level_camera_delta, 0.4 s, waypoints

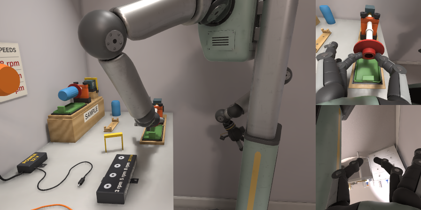R 491 524 956, 60 78 -19, 46 -14 88, 25, tips 0 -22 145, 23 102 129, 0 21 146, -23 101 131. L -30 320 875, 8 40 91, 100 0 -9, 27, tips 0 24 144, 23 -79 145, 0 -20 146, -23 -78 145. Base. Camera 1241, 0 27 96, 100 1 0

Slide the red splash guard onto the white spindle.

R500500500500500500501t500500500i500499501m500501500r500502498 L501500507500500500485t500479492i500500500m500529487r500499500 B500500500
